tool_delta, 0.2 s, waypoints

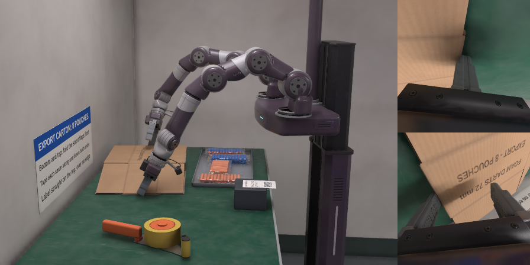R -220 564 2200, -23 83 -51, -1 -53 -85, 94. L -211 641 1753, -46 89 0, -1 0 -100, 0. Base. Camera 658, 0 23 97, 100 0 0

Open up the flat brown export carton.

R499528494494501502500 L501499507501500500501 B500500500
